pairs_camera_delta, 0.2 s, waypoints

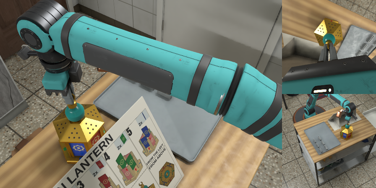R -185 10 710, 2 64 77, 8 -76 64, 7. Base. Camera 1581, -2 -64 -77

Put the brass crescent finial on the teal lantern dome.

position x=+0 y=+0 z=+1 rotation rx=-0.1 ry=-1.9 rz=-2.4 grip=+34 | base forward=+0 left=+0 turn_left=+0.0
